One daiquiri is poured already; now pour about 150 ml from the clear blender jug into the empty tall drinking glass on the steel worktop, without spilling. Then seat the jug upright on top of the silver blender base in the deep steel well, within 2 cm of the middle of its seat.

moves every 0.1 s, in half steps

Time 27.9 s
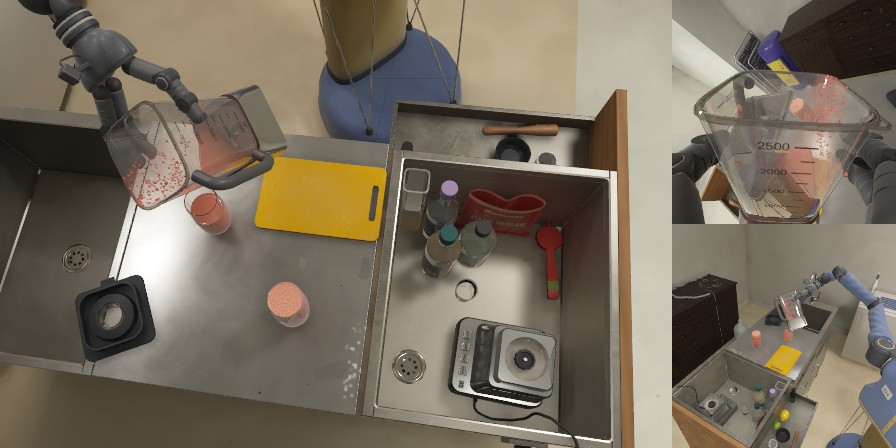C571 R419691352554557438422561488126t500425677i515575678m485573678e344701493

R500460436488510525500e509452439
R501482426488512527500e512456435
R503502417490514527500e512460437
R504516413490516527500e516466432
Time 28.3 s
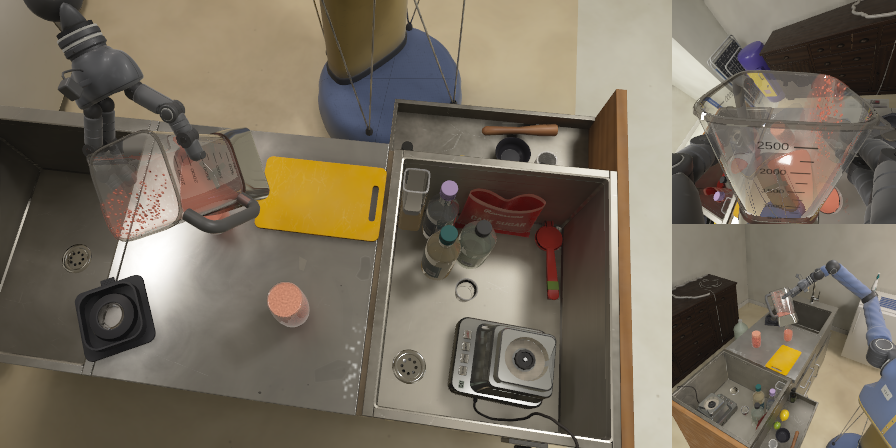C571 R418688336535563430409541491126t500425677i515574678m485572678e346689478

R502518411489516529500t500533501i500469502m500470502e520470428
R502520411489516529500e522476426
R502520411489516529500e525480421
R503520415489514529500e527482423
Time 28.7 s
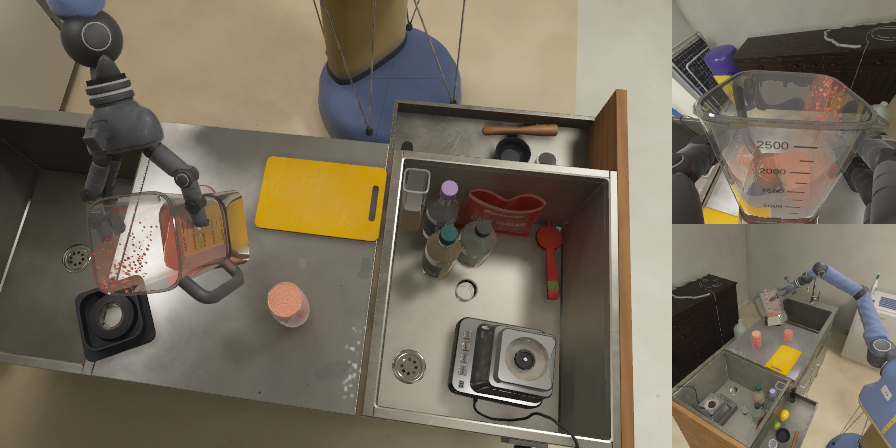C571 R418694315513563424402519499126t500424677i515574678m485572678e351683460

R503526423490514527500e526492429
R501536444490512521500e516502454
R499548466491508513500e505504486
R497560490493504507500e493504515
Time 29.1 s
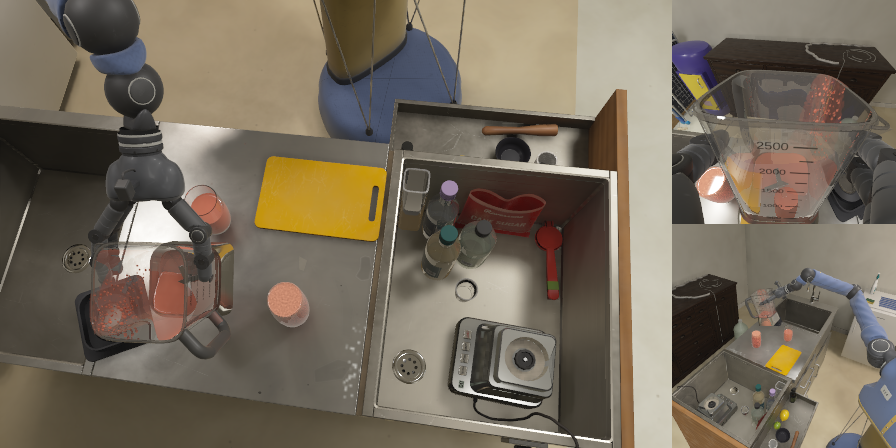C571 R418703301496560420400502506126t500424677i515574678m485572678e355682449

R497570506492502503500e489500531
R497572512e487500535
R499574512494500499500e487502535
R499568514494500499500e487502535
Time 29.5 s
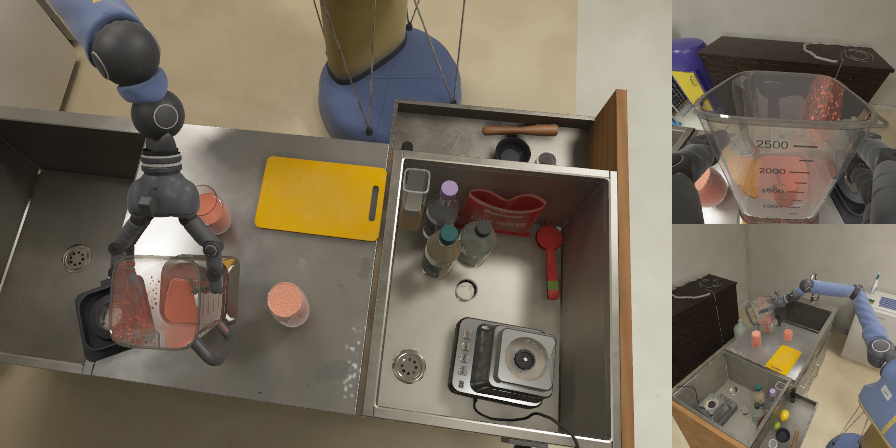C571 R417720301495557418400501507126t500424676i515573678m485572678e353682454

R499556516492500499500e489500533
R500538520490500499500e489502533
R500522524488500499500
R500512526488500499500
